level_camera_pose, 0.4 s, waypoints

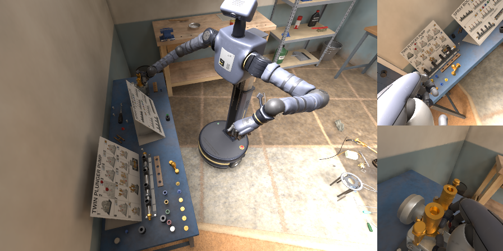R -435 968 1276, -35 93 -10, -39 -5 92, 5, tips 16 32 107, 18 59 109, 7 44 63, -10 41 56, -22 41 51. L 214 707 509, 0 100 0, 100 0 7, 23, tips 17 -21 106, 16 -73 108, 6 -44 74, -10 -40 66, -21 -39 60. Base. Camera 1860, -3 77 63, 100 4 0
R391742569465593490461495592005t500500500i500500500m500500500r500500500l500500500 L553677377500600500600500507023t500500500i500500500m500500500r500500500l500500500 B500500500

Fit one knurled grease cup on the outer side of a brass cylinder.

R391741569466593485449495586007t501500500i499502500m499499510r500499506l500498505 L554677377500600500600500507024t499501501
